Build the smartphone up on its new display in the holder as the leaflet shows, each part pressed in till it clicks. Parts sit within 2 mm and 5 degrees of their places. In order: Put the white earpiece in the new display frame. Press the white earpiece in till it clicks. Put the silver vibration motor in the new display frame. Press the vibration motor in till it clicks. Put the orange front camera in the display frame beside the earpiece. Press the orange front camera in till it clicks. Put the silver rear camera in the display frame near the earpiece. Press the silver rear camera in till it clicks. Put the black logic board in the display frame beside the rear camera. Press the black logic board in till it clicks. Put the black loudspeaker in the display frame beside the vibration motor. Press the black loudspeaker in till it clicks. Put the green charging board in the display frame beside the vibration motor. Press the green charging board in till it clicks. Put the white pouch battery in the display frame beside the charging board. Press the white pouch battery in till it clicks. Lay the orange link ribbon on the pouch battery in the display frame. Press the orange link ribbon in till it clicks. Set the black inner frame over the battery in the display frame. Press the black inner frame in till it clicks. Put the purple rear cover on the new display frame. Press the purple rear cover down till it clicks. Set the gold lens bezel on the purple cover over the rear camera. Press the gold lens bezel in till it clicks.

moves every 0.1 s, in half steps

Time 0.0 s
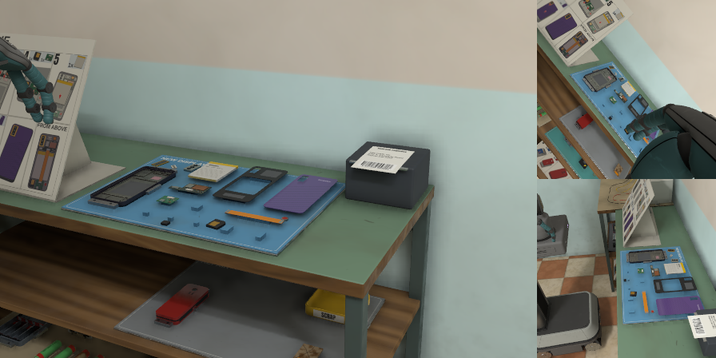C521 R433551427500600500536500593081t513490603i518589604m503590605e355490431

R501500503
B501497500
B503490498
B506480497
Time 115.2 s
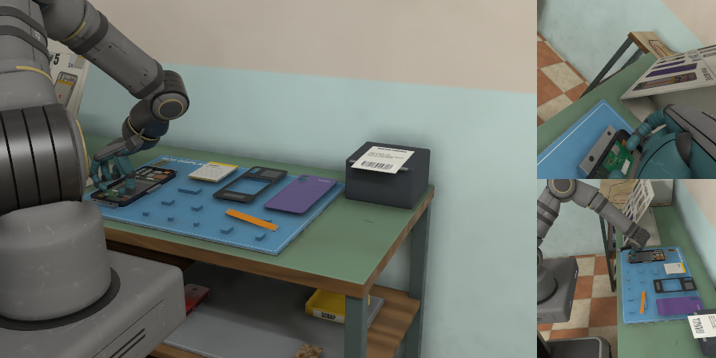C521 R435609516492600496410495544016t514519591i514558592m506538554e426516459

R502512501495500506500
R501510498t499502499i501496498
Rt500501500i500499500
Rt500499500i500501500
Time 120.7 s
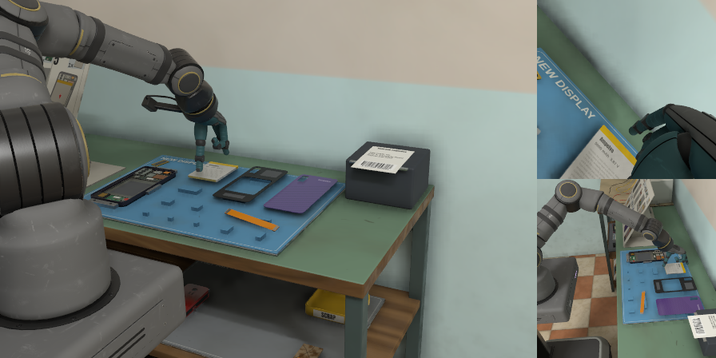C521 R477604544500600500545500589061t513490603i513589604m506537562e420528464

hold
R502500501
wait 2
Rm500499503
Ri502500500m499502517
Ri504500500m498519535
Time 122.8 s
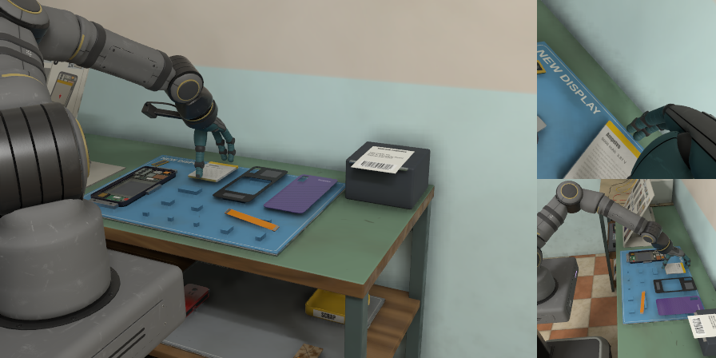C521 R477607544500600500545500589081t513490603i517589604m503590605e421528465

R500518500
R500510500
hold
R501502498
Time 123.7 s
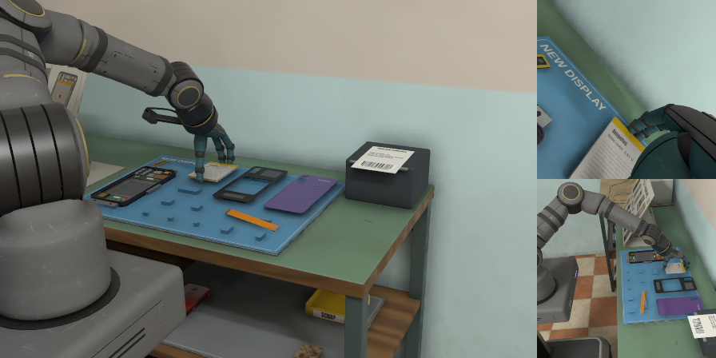C521 R477609544500600500545500589081t512492604i517585605m503585605e421529465

Rt500505501i500496501m500499500
Rt501510502i500493501m500499500
Rt501513502i500492501m500499500
Rt500512502m500498500
Rt500511502i500492502
Rt500510502i500491502
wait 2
R503492499
R499482497
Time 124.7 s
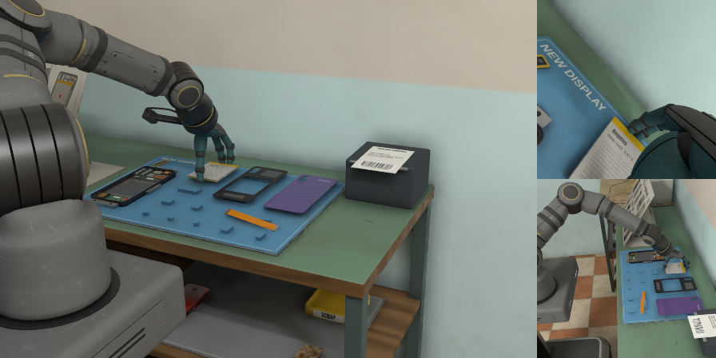C521 R477609544500600500545501589079t512493604i518584605m503585605e421529465

R487468494499500497500
R467462487498500495500
R431460472495500491500
R399468457494500489500
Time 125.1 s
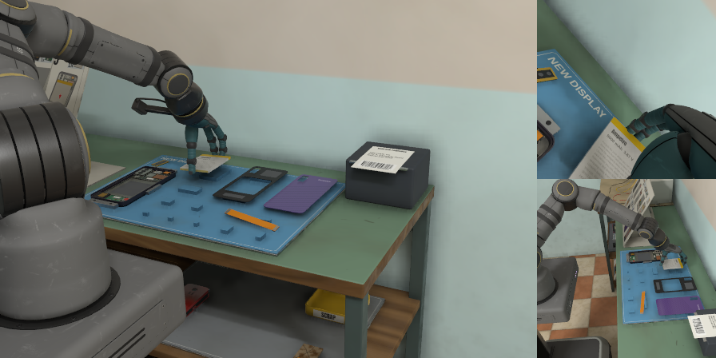C521 R472603542502600499545500589079t512493604i518584605m503585605e416526462

R374478448493500486500
R369490445492500485500
R382500451492500485500
R401506458492500485500e414556429
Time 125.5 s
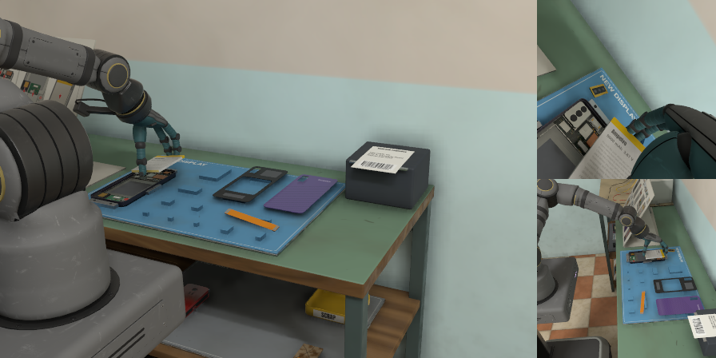C521 R450601533511599495545500589079t512493604i518584605m503585605e397528448

R432512470493500488500e432574448
R456514481495500491500e448580465
R479510492e471558482
hold
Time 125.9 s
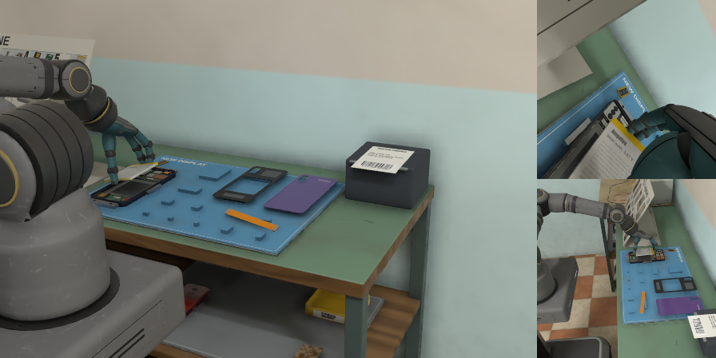C521 R440603529517598492545500589079t512493604i518584605m503585605e387540440

hold
hold
R503508499499502502500
R503516499500502504500
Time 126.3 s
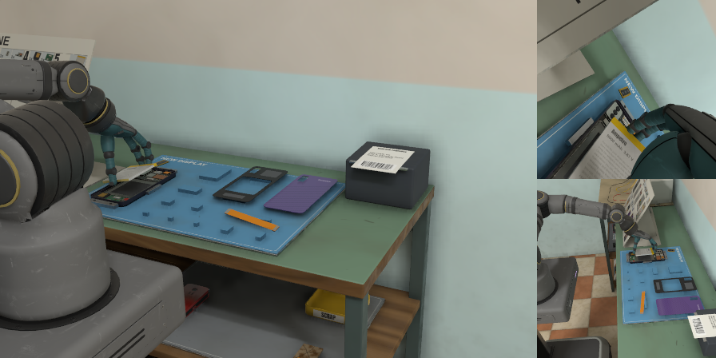C521 R440603529517598492545500589079t512493604i518584605m503585605e387541440

R503522499499502506500
R502520501
R502514501501500503500
R502510501t501508502i499494501
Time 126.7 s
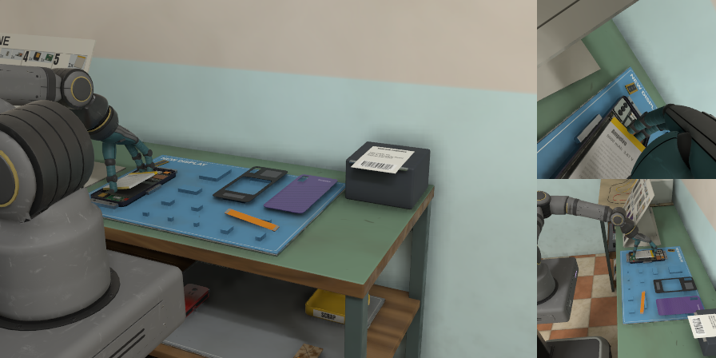C521 R440607529514599491546501589079t512493604i518584605m503585605e388541441

Rt500503500i500498500m500499500
Rt500499500i500501500m500501500
R501500498t500499500i500501500m500502500
Rt500499500i500502500m500503500
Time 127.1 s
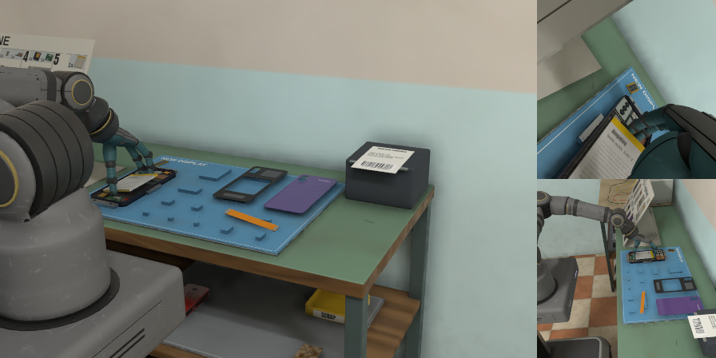C521 R440608529514599492546501589081t512491604i518586605m503586605e388541441

Rt500498499i500504499m500503500
R502500501t500497499
hold
Rt500499500m500501500
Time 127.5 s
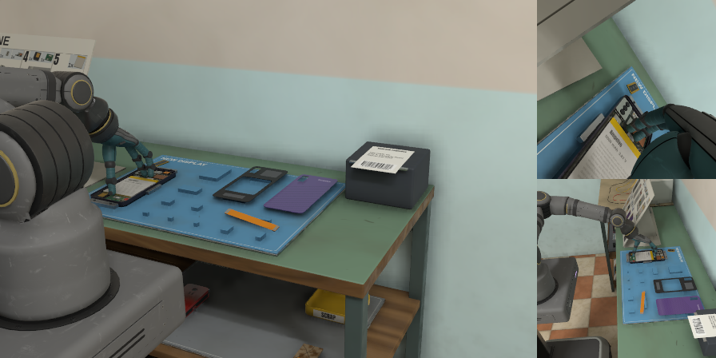C521 R440608529514599492546501589081t512489603i518589604m503589605e388541441

hold
R503498499501500503500
R505490498508500515500
R506482496516500527500
R505484498514502526500
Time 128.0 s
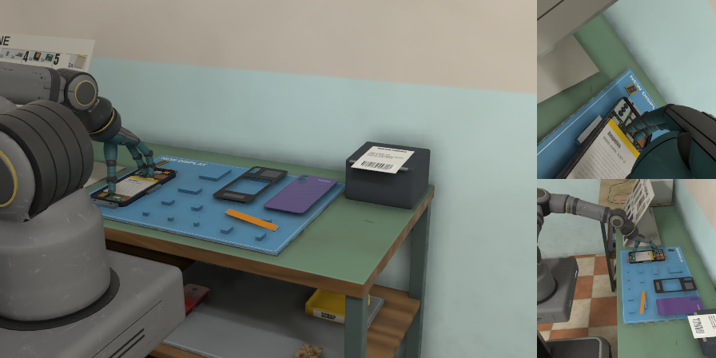C521 R440607529507600496546501589081t512489603i518590604m503590605e389537441

R505490498508502515500
hold
hold
hold
Rm500499500
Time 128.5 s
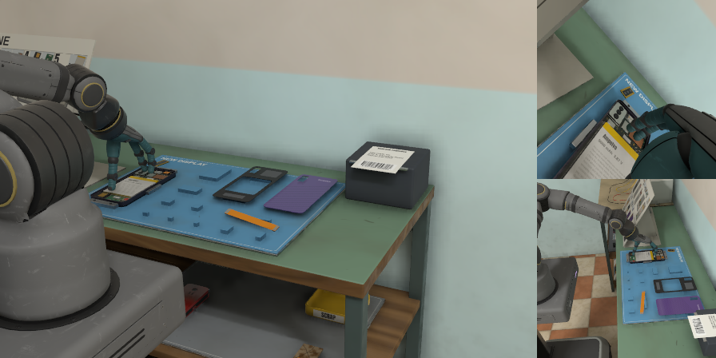C521 R440606528500600499547500589081t512489603i518590604m503590605e391533442

Ri498500500m500487500
Ri497500500m500460488
Ri496499500m501453471
Ri497499500m502464460
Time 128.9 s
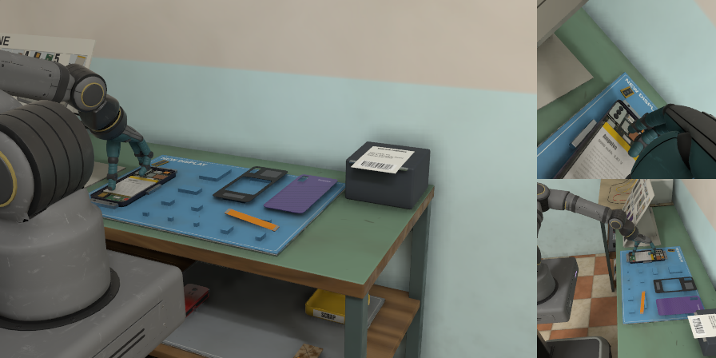C521 R440606528500600499547500589069t512489603i515590604m503552594e391533442

Rm502484469
hold
Rm500499495
Rm500500498
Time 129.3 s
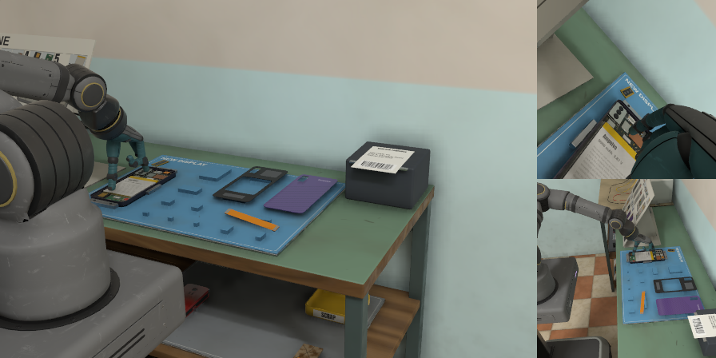C521 R440606528500600499547500589061t512489603i513589604m505537563e391533442

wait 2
Rt500504501i499492500
Rt500509501i499490498
Rt500511496i499490496
Rt500508496i500494494
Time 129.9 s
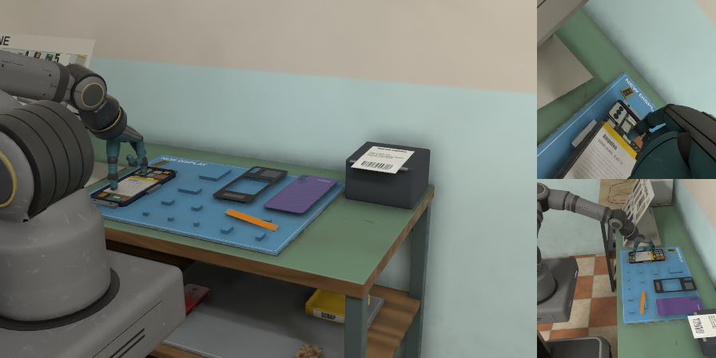C521 R440606528500600499547500589047t512498604i512578602m505537562e391533442

Rt500505494i500496495
Rt500503495
Rt500504499i500497500
Rt499501499i500501500
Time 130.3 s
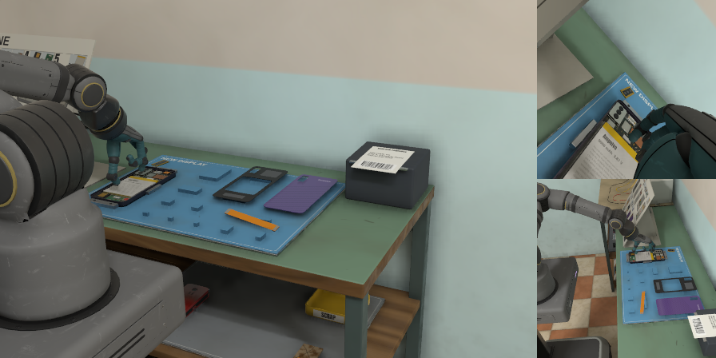C521 R440606528500600499547500589039t513504598i512574598m505537562e391533442

R502500501t500500499i500501500
R502506501502498501500
R502510501501496503500
R504512500t500500499
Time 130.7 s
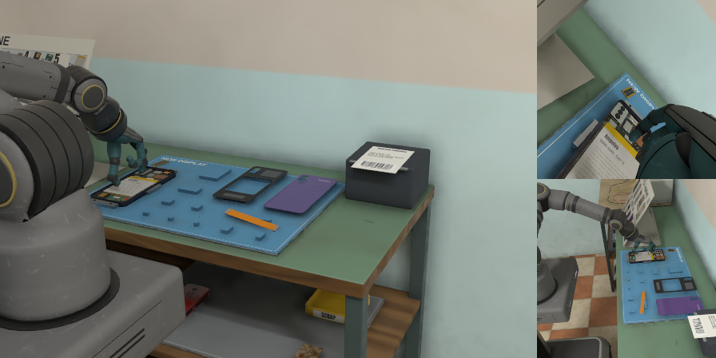C521 R440607529500600500546500589039t513504597i512575598m505537562e391533442

R504512500
R503510499500498500500
R502510501
R502514501
